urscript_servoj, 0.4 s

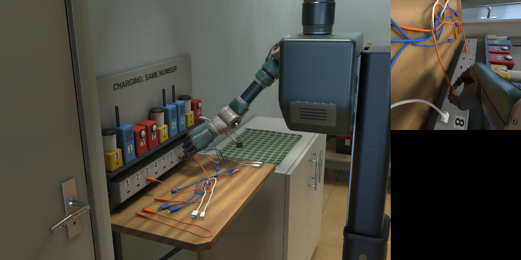R joints 85 61 -134 87 -137 -24 154, 568 -269 66, 75 4 -66, -1 100 5, 5, tips 16 32 124, 16 59 125, 6 45 64, -10 43 56, -22 41 52. Torso joints 820. Base. Camera -146 1043 625, 43 -85 -29, -90 -44 -3
servoj([1.4906, 1.0723, -2.3464, 1.5241, -2.3946, -0.4197, 2.6895])
rq_move(242)
set_thumb([0.016, 0.032, 0.124])
set_index([0.016, 0.059, 0.125])
set_middle([0.006, 0.045, 0.064])
set_ring([-0.010, 0.043, 0.056])
set_little([-0.022, 0.041, 0.052])
set_torso([0.820])
set_base([0.000, 0.000, 0.0000])

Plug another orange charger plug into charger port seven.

servoj([1.4780, 1.0553, -2.3385, 1.4890, -2.3844, -0.4413, 2.6939])
rq_move(255)
set_thumb([0.016, 0.046, 0.120])
set_index([0.018, 0.046, 0.120])
set_middle([0.006, 0.045, 0.063])
set_little([-0.022, 0.042, 0.051])
set_base([0.000, 0.000, -0.0001])
